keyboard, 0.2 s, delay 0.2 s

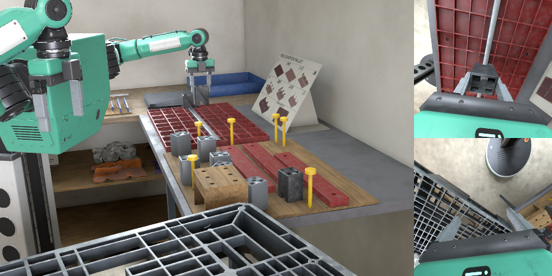R -298 238 952, 0 100 0, 29 0 96, 110. L -43 404 1983, -1 100 -1, 98 1 22, 55. Base. Camera 576, -1 29 96, 100 4 0

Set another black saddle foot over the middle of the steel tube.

L> a2 f25 w17 x10
